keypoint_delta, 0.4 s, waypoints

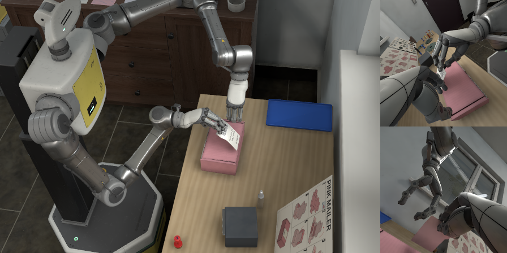R 29 1347 1151, 82 53 -22, 51 -85 -14, 0, tips 17 44 134, 26 54 136, 7 56 136, -12 52 132. L 82 1358 1234, 3 99 13, 19 -14 97, 41, tips 14 -22 134, 25 -79 136, 7 -80 135, -11 -79 131. Base. Camera 2259, -5 76 65, 100 6 0

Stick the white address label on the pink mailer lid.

R493522502500501500500501500t500519492i496487494m499492496r500500500 L500500500501500504499501496t500500500i500501500m500500500r500500500 B500500500
